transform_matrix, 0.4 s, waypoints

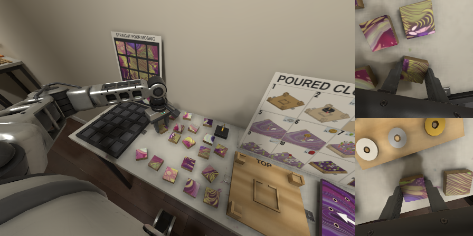R 245 -586 18, 0 0 -100, -10 -100 0, 41. L 418 255 18, 0 0 -100, -90 44 0, 41. Base. Head 25 44. Camera 114 35 434, 65 30 -69, 42 -91 0
right matrix: 0.995 -0.098 0.002 0.245 -0.098 -0.995 -0.003 -0.586 0.002 0.003 -1.000 0.018; gripper: 0.041
left matrix: -0.441 -0.897 -0.002 0.418 -0.897 0.441 0.000 0.255 0.001 0.002 -1.000 0.018; gripper: 0.041
base: 0.000 0.000 0.000
head: 0.436 0.767

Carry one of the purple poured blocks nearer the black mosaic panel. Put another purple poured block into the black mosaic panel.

right matrix: 0.995 -0.099 0.003 0.245 -0.099 -0.995 -0.003 -0.586 0.004 0.003 -1.000 0.027; gripper: 0.031
left matrix: -0.442 -0.897 0.000 0.418 -0.897 0.442 0.000 0.255 0.000 0.001 -1.000 0.024; gripper: 0.031
head: 0.434 0.767
